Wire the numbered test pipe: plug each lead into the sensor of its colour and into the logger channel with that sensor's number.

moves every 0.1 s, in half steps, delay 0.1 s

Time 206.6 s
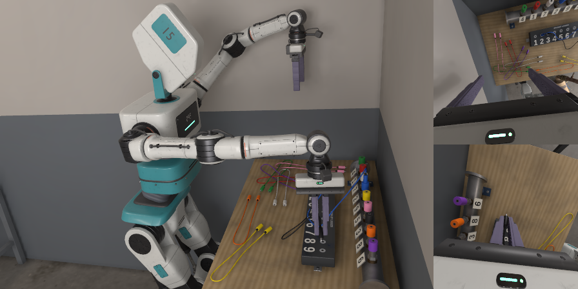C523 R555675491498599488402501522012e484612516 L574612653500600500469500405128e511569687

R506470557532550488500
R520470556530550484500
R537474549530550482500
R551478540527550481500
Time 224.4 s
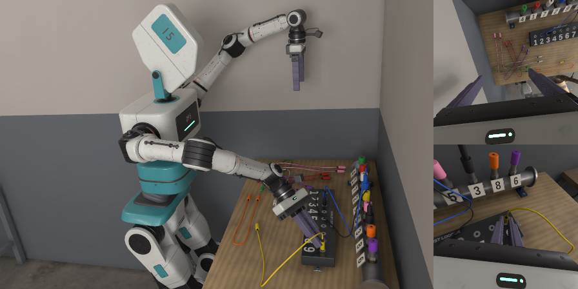C523 R560699505548570448426500432012e475612505 L573612653500600500469500405128e511569687

Re499508498
hold
hold
R499518503
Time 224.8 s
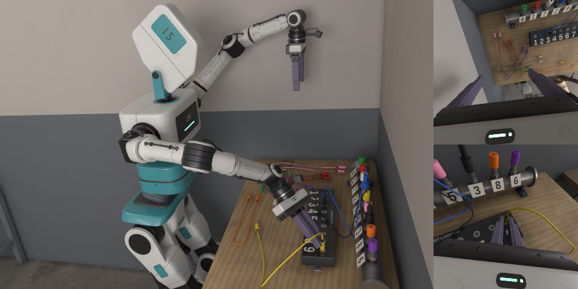C523 R560699505548570447426500432012e475613504 L573612653500600500469500405128e511569687

R499526503
R499530503
R499530503
hold
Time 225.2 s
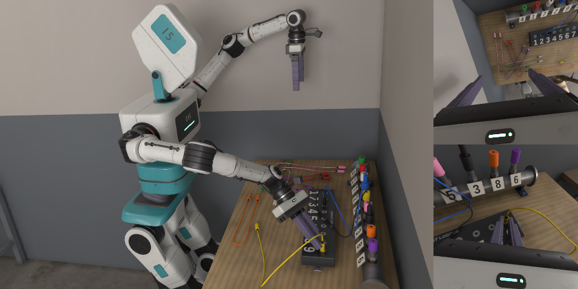C523 R560701505549569447426500433013e475614505 L573612653500600500469500405128e511569687

R498528501
R500516500
R500506500
R500502500
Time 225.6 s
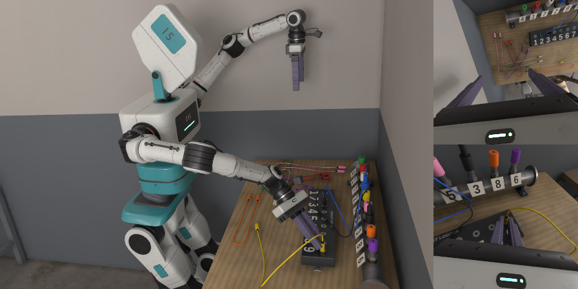C523 R560701505548570447426500432012e475614504 L573612653500600500469500405128e511569687

hold
hold
R500502500501500502515
hold
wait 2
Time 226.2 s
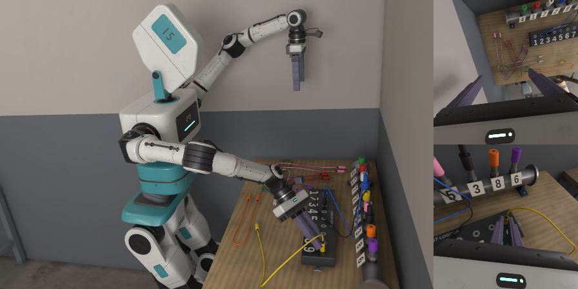C523 R560701505548571448426500432012e475614504 L573612653500600500469500405128e511569687

hold
hold
hold
hold
R489490512
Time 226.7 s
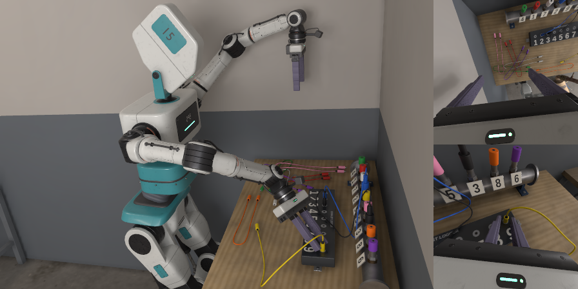C523 R560701505548571448426500432027e475614504 L573612653500600500469500405128e511569687

R479478526
R471476539
R467480548503502501500
R461484561511510509500
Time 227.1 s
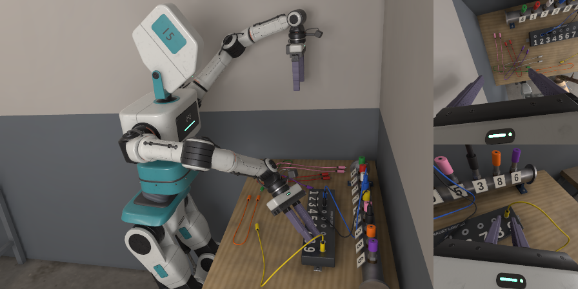C523 R555697512548571448426500432027e474611504 L573612653500600500469500405128e511569687

R453490574521518519500
R446494587531526526500
R439498598541532529500
R440502606547534527500
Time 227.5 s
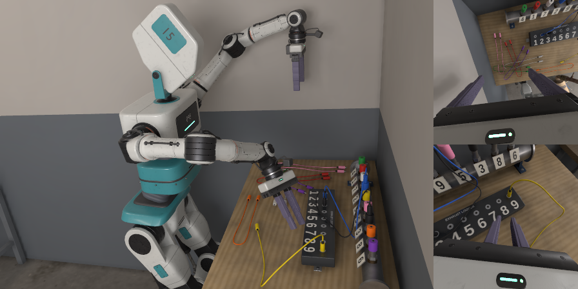C523 R544694529529586457417500444027e477608507 L573612653500600500469500405128e511569687

R441504610548536524500
R443506611549536522500
R446506612550534519500
R449504613553534514500
